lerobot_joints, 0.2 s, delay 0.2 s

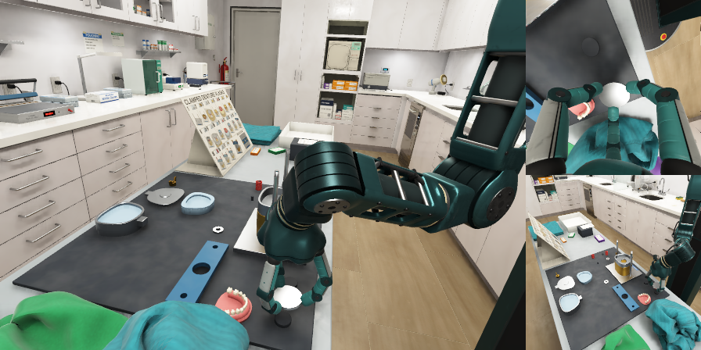R joints -41 -2 110 -41 -106 -101, 335 129 937, -2 0 -100, -62 78 1, 40, tips 0 -27 152, 26 15 152, -24 14 152. Torso joints 826. Base. Camera 275 485 1287, 27 -88 -38, -95 -32 5
{"j1.pos": -40.7, "j2.pos": -1.7, "j3.pos": 110.3, "j4.pos": -41.4, "j5.pos": -106.4, "j6.pos": -101.0, "grip.pos": 27, "thumb_x.pos": 0.0, "thumb_y.pos": -27.1, "thumb_z.pos": 151.6, "index_x.pos": 26.2, "index_y.pos": 15.1, "index_z.pos": 151.8, "middle_x.pos": -23.8, "middle_y.pos": 13.8, "middle_z.pos": 151.8, "t1.pos": 826.2, "forward.pos": 0.0, "left.pos": 0.0, "turn_left.pos": 0.0}

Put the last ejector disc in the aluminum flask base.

{"j1.pos": -29.5, "j2.pos": -3.6, "j3.pos": 128.3, "j4.pos": -42.2, "j5.pos": -112.7, "j6.pos": -120.4, "grip.pos": 17, "thumb_x.pos": 0.0, "thumb_y.pos": 4.4, "thumb_z.pos": 134.5, "index_x.pos": -12.8, "index_y.pos": -6.9, "index_z.pos": 125.9, "middle_x.pos": 13.6, "middle_y.pos": -7.9, "middle_z.pos": 125.1, "t1.pos": 826.2, "forward.pos": 0.0, "left.pos": 0.0, "turn_left.pos": 0.0}
